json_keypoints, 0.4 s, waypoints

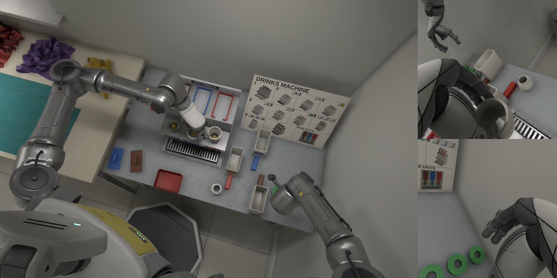R 563 -408 223, 0 0 -100, 82 -58 0, 66, tips 12 10 134, 26 92 136, 7 92 136, -11 44 71. L 540 45 276, 0 0 -100, 15 99 0, 51, tips 13 -16 134, 26 -83 135, 7 -84 135, -11 -47 60. Base. Camera 258 -215 1271, 27 19 -94, 56 -83 0
{"right": {"points": [563.3, -407.9, 342.6, 527.9, -383.2, 222.7, 598.3, -432.7, 222.5], "thumb": [11.9, 9.9, 134.1], "index": [25.5, 92.0, 135.7], "middle": [6.6, 92.2, 135.7], "ring": [-10.7, 43.6, 71.1]}, "left": {"points": [540.6, 45.5, 395.6, 545.3, 80.3, 275.5, 534.9, 10.0, 275.7], "thumb": [12.9, -16.2, 133.9], "index": [26.0, -83.4, 135.5], "middle": [7.2, -83.5, 135.0], "ring": [-11.1, -46.7, 60.1]}, "base": [0.0, 0.0, 0.000]}

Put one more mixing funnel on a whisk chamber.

{"right": {"points": [563.4, -407.9, 342.5, 528.0, -383.3, 222.6, 598.3, -432.7, 222.4], "thumb": [11.7, 9.7, 134.1], "index": [25.5, 92.2, 135.7], "middle": [6.6, 92.9, 135.7], "ring": [-10.7, 43.5, 70.5]}, "left": {"points": [567.9, 74.9, 375.8, 573.2, 102.5, 255.7, 561.7, 47.3, 255.8], "thumb": [14.0, -31.2, 131.9], "index": [24.9, -74.9, 134.5], "middle": [7.0, -76.1, 133.2], "ring": [-11.0, -45.9, 60.7]}, "base": [-0.1, 0.0, 0.000]}
